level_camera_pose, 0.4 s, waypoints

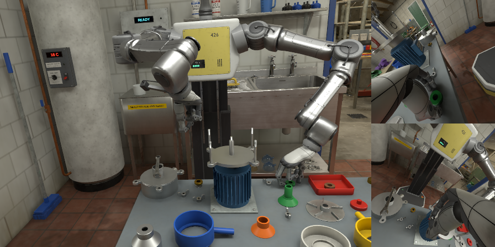R -16 299 807, -1 100 0, 43 0 90, 1, tips 18 39 122, 19 64 123, 7 48 71, -11 45 62. L 366 583 930, 0 100 0, 99 0 16, 48, tips 13 -19 135, 26 -83 136, 7 -83 135, -11 -43 71. Base. Camera 602, -2 32 95, 100 7 0
R496575452499600500543500590001t500500500i500500500m500500500r500500500 L592646482500600500599500516048t500500500i500500500m500500500r500500500 B500500500

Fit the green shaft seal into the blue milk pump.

R496575452499600500543500590000t498504499i501496498 L592647482500600500599500516048t500501500
